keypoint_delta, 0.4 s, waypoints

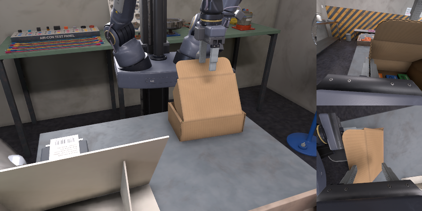R 156 257 771, 0 100 0, 23 0 -97, 70. L 254 367 817, 24 19 -95, -97 -1 -25, 2. Base. Camera 495, 0 47 88, 100 1 0

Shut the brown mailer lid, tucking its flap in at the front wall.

R496532515499501506501501497 L500499499505501502496501500 B500500500
